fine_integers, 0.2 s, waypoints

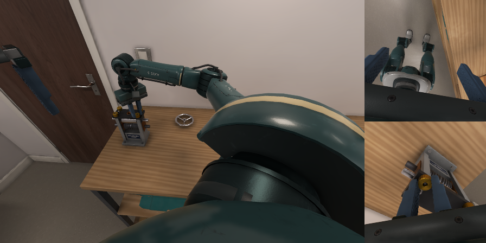R 521 -342 196, 1 0 -100, 18 98 0, 21. L 351 -32 445, 0 0 -100, 0 -100 0, 110. Base. Head -54 41. Camera 78 -68 570, 44 -61 -66, -81 -58 0
52112,-34179,19562,2815,31210,34,2054,35085,-3152,44475,31404,7,7,11000,0,0,0,-9470,7217

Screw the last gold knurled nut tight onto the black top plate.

52092,-34293,19552,15749,27093,-18,940,35086,-3187,44444,31407,8,7,11000,-52,-40,-3,-9463,7212
